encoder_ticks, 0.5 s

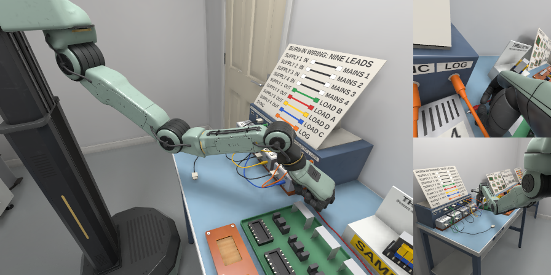R joints 46 49 58 -1 -72 18, 648 -557 28, 13 12 -98, 48 -87 -4, 0, tips 23 45 129, 24 68 131, 8 52 89, -13 48 80. Torso joints 560. Base. Camera 188 -832 547, 32 78 -53, 91 -40 -4
2575,2611,2707,2038,1234,2255,0,23,45,129,24,68,131,8,52,89,-13,48,80,560,0,0,2048

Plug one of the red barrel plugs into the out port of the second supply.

2621,2610,2690,2223,1261,2075,0,23,46,128,24,68,130,8,52,89,-13,48,79,560,0,0,2048
